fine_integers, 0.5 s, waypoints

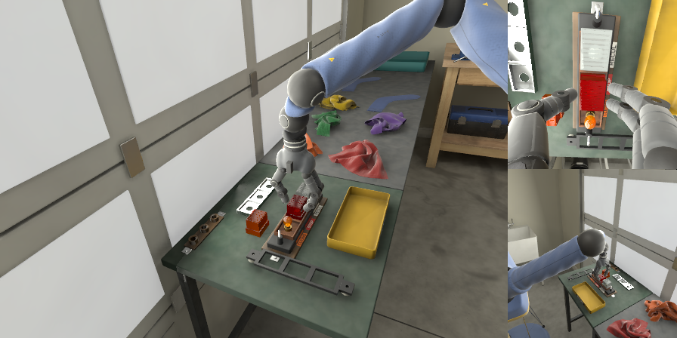R 745 -157 890, -1 0 -100, -99 -11 1, 52, tips 0 -38 176, 15 37 178, -15 37 178. Base. Camera 373 521 1465, 52 -68 -51, -82 -57 -9
74541,-15717,89049,23344,-20878,-107,5197,0,-3785,17644,1517,3667,17815,-1517,3658,17802,0,0,0

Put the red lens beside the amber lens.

74471,-15729,88230,23509,-20728,-4,5200,0,-3788,17639,1517,3675,17809,-1517,3667,17796,-21,-7,-1
